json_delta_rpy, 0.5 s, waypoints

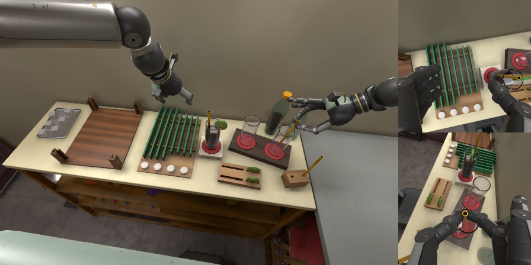R 588 -263 238, 3 74 -67, 96 17 23, 2, tips 0 -11 145, 23 84 143, 0 9 147, -23 80 145. L 620 157 267, 41 -11 -90, -26 -97 0, 78, tips 0 48 145, 23 -47 147, 0 -47 147, -23 -46 146. Base. Head 8 52. Camera 130 9 722, 61 9 -79, 14 -99 0

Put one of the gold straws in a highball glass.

{"right": {"position": {"x": -5.1, "y": -2.0, "z": -28.0}, "rotation": {"roll": 1.2, "pitch": -3.4, "yaw": 0.1}, "grip": 0.00, "thumb": {"thumb_x": 0.0, "thumb_y": 10.4, "thumb_z": -4.5}, "index": {"index_x": 0.0, "index_y": 5.2, "index_z": -3.8}, "middle": {"middle_x": 0.0, "middle_y": -16.1, "middle_z": -7.5}, "ring": {"ring_x": 0.0, "ring_y": -0.3, "ring_z": 0.2}}, "left": {"position": {"x": 0.3, "y": 0.1, "z": 0.7}, "thumb": {"thumb_x": 0.0, "thumb_y": 0.3, "thumb_z": 0.0}, "index": {"index_x": 0.0, "index_y": 0.4, "index_z": -0.1}, "middle": {"middle_x": 0.0, "middle_y": -0.2, "middle_z": 0.0}, "ring": {"ring_x": 0.0, "ring_y": 0.5, "ring_z": -0.1}}, "base": {"forward": 0.1, "left": 0.1, "turn_left": 0.0}, "head": {"pan": 0.2, "tilt": -0.1}}
